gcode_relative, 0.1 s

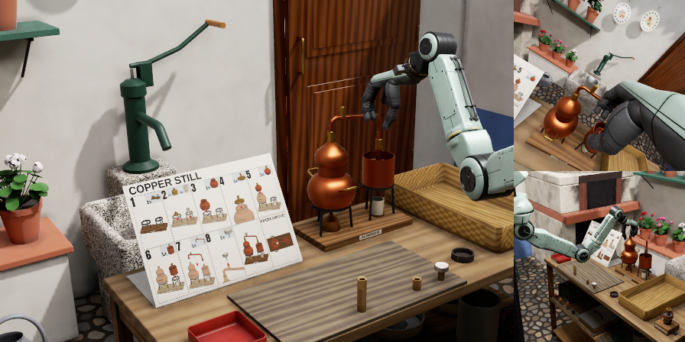R 626 488 1193, 2 18 -98, 65 75 15, 46, tips 19 24 149, 31 89 150, 9 89 150, -13 49 80. Base. Camera -1153 192 1706, 88 32 -34, 33 -94 -3

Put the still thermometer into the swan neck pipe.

G91 G1 X-16.0 Y-16.3 Z-14.4 A-0.8 B0.2 C-0.2 S47.9
